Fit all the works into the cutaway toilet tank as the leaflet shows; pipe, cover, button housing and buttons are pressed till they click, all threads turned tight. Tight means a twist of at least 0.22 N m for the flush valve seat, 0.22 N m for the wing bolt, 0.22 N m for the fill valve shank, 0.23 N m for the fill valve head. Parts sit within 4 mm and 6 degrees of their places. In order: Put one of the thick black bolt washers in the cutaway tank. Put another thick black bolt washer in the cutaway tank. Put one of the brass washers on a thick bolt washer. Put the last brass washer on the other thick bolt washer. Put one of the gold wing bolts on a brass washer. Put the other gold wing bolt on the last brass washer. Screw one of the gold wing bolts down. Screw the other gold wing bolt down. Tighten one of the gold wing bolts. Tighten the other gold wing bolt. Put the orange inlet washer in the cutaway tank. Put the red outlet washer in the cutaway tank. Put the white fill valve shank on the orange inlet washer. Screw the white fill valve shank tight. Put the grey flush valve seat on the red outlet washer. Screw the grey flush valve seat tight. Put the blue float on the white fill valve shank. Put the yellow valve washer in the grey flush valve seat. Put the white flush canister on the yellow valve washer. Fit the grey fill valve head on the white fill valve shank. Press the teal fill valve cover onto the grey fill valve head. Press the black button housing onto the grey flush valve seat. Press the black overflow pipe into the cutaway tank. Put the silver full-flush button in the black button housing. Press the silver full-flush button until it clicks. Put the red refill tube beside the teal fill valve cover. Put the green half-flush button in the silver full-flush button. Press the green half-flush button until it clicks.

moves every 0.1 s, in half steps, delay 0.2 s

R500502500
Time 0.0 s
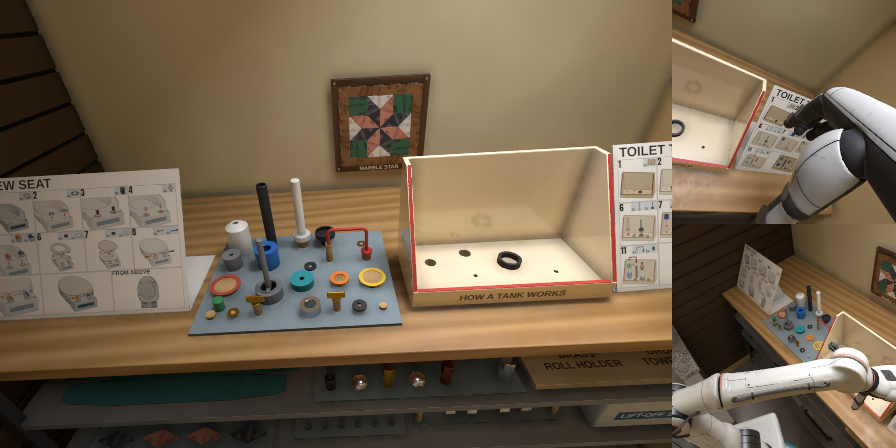C534 R632552360501600500532500595136t521485675i530648677m506649678r482650673l460647646e582491234

hold
Ri501500500m501500500r500485502l500497502
Ri503500500m502500500r501441491l502469509
Ri503500500m503500500r502417458l509424494
Rr503432425l510415454
Rr502470436l506448436
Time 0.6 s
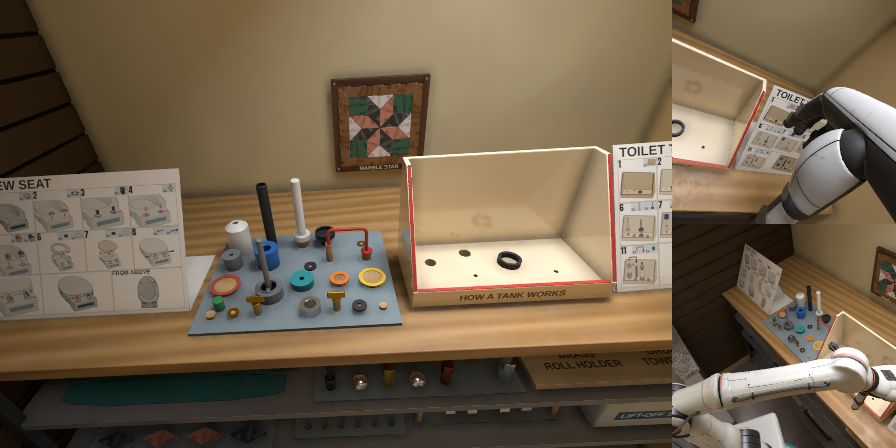C534 R632552360501600500532500595136t521485675i533648677m508649678r483587659l464606654e582491234

Rl501487452
Rr501500492l500501482
Ri501498501r501500497l501501492
R488500502t500506501i501491501m500494500l501501495
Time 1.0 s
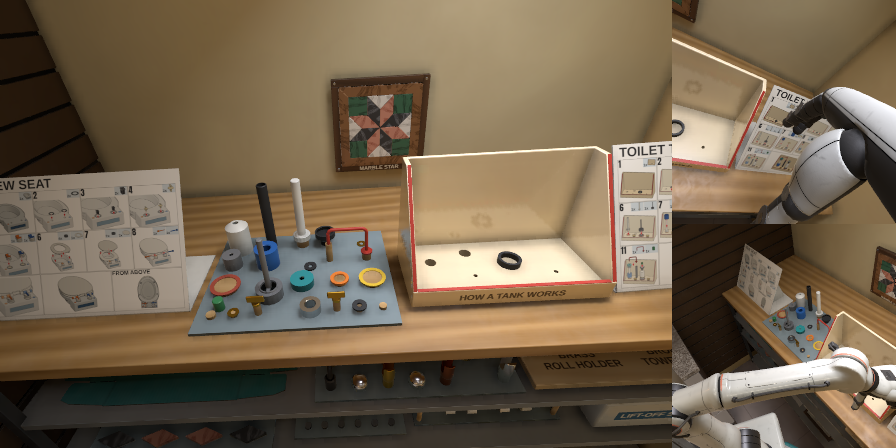C534 R632551360501600500532500595136t521484675i533648677m509649678r486557596l469554589e582491234

R468496506498498502500t500511502i500486501m500488500
R442492510496496502500t500512501i500489500m500488500
R422488514494496502500t500512500i500490499m500488500
R410484512t500510500i500489500m500488500
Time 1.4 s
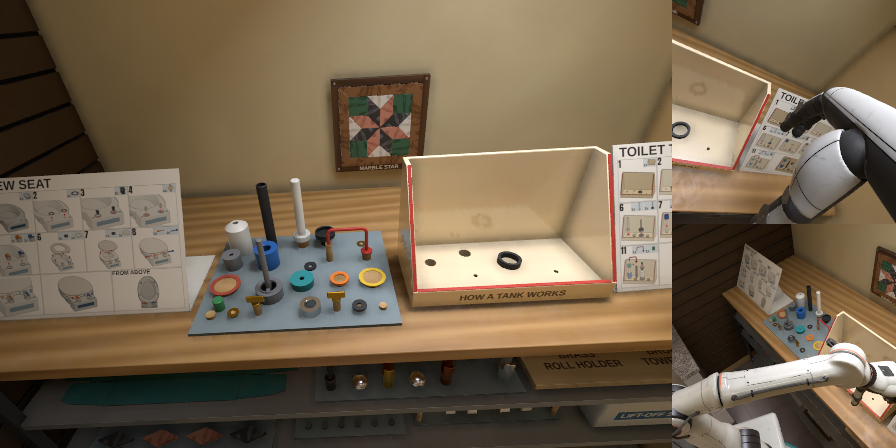C534 R625550361500600499531501595120t521495677i533634678m509638678r486557594l470555585e583492233

R408482510496498502500t500511500i500488500m500488500
R406480506t500511500i500487500m500488500
R404480504498498500500t500510500i500488500m500488500
R404476498t500510500i500488500m500488500
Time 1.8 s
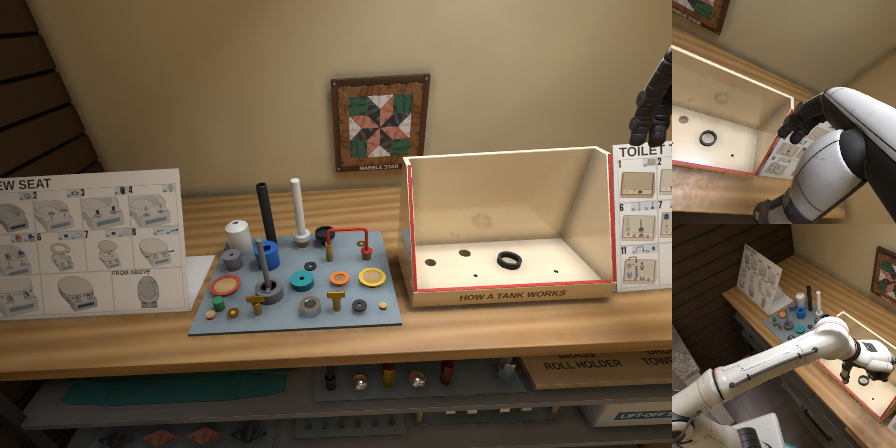C534 R606546364500600496530504595091t521509677i534619678m509623678r486557594l470555585e587492231

R408474496500500502500t500510500i500488500m500488500
R410474494502502502500t500510500i500488500m500488500
R412472492504502502500t500510500i500488500m500488500
R424476490504502502500t500510500i500488500m500488500
